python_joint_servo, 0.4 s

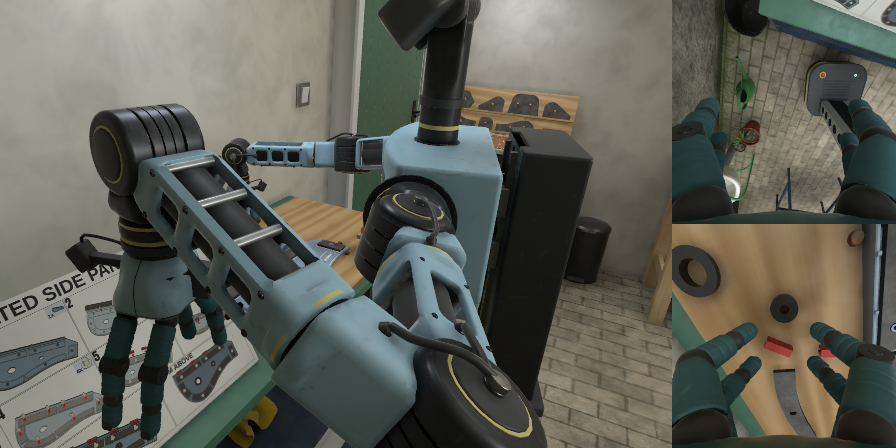R joints 65 48 -64 61 -108 88 40, 563 -401 899, 0 0 -100, -86 51 0, 46, tips 19 -31 131, 19 31 131, -19 31 131, -19 -31 131. L joints 104 107 -74 130 -73 115 -64, 272 410 1123, 0 0 -100, 0 -100 0, 112, tips 19 66 131, 19 -66 131, -19 -66 131, -19 66 131. Torso joints 724. Base. Camera 42 748 1444, 19 -90 -38, -97 -23 5
right.servo_j([1.134, 0.840, -1.111, 1.062, -1.883, 1.538, 0.691])
right.gripper.move(0.046)
right.move_thumb(0.019, -0.031, 0.131)
right.move_index(0.019, 0.031, 0.131)
right.move_middle(-0.019, 0.031, 0.131)
right.move_ring(-0.019, -0.031, 0.131)
left.servo_j([1.817, 1.870, -1.283, 2.275, -1.270, 2.012, -1.108])
left.gripper.move(0.112)
left.move_thumb(0.019, 0.066, 0.131)
left.move_index(0.019, -0.066, 0.131)
left.move_middle(-0.019, -0.066, 0.131)
left.move_ring(-0.019, 0.066, 0.131)
torso.move(0.724)
base.move(0.000, 0.000, 0.000)

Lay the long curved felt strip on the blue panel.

right.servo_j([1.133, 0.842, -1.111, 1.068, -1.884, 1.537, 0.695])
right.move_index(0.019, 0.030, 0.131)
left.servo_j([1.817, 1.872, -1.284, 2.274, -1.271, 2.011, -1.112])
base.move(-0.001, 0.003, 0.092)
